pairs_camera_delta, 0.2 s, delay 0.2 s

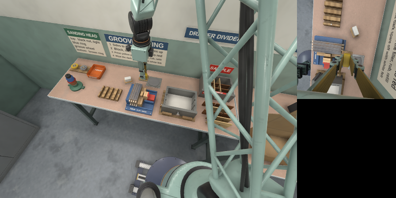R -33 -163 815, 1 51 86, 24 -83 50, 24. Camera 760, 0 -53 -85

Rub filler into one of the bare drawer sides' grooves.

position x=-37 y=+32 z=-6 rotation rx=-0.9 ry=-0.5 rz=+0.3 grip=-12
